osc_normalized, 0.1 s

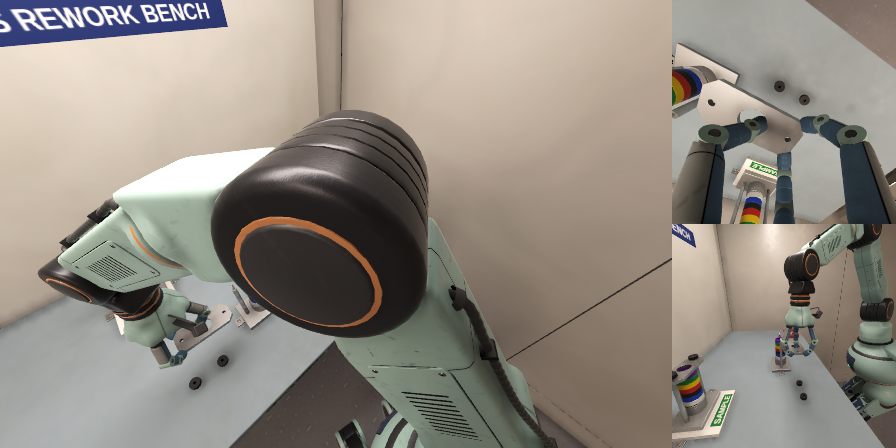R 341 371 1012, 1 1 -100, -30 95 1, 40, tips 0 -28 146, 24 14 146, -25 15 146. Base. Camera 47 174 1515, 64 -31 -70, -43 -90 0

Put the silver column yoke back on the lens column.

[0.083, -0.107, 0.061, -0.002, 0.003, 0.007, 0.64, 0.000, 0.000, 0.000, 0.000, 0.000, 0.000, 0.000, 0.000, 0.000, 0.000, 0.000, 0.000]
